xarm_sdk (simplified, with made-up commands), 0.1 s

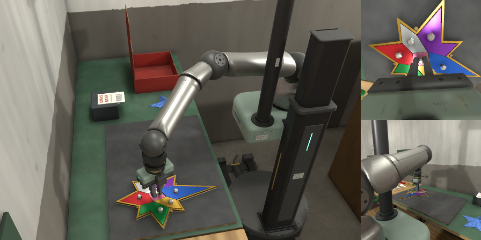R -299 601 33, 0 0 -100, 40 -92 0, 14. Base. Camera -1057 666 960, 76 -15 -63, -18 -98 1
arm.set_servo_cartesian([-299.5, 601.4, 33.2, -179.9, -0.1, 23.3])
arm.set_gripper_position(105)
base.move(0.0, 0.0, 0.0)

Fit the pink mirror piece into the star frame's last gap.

arm.set_servo_cartesian([-299.5, 601.4, 32.2, -179.9, -0.1, 23.3])
arm.set_gripper_position(213)
